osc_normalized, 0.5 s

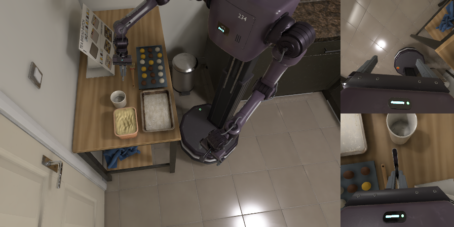R 416 -491 900, 29 21 -93, 76 -64 10, 9. L 423 239 926, 0 0 -100, 0 -100 0, 110. Base. Camera 824 370 2014, -34 -35 -87, -73 68 1

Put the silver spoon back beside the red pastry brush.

[-0.102, -0.336, -0.304, -0.310, 0.422, 0.111, 1.00, 0.000, 0.000, 0.000, 0.000, 0.000, 0.000, -1.00, 0.000, 0.000, 0.000]
